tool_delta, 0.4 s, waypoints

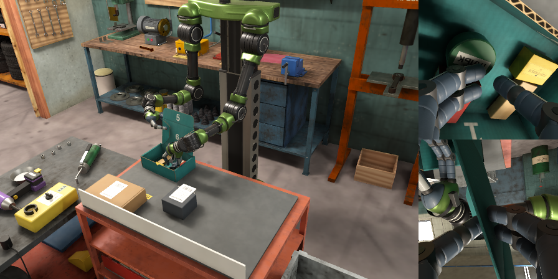R -276 950 1724, 73 29 -62, 65 -3 76, 2, tips 0 -11 144, 12 6 143, -12 11 145. L -253 1093 1570, -29 92 28, -92 -34 18, 9, tips 0 14 146, 12 -11 146, -12 -13 146. Base. Camera 1968, -2 52 86, 100 4 0

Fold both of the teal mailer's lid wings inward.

R501499500500500500498t500519491i500480487m500478489 L497502493500499500507t500501499i500487504m500499500 B500500500
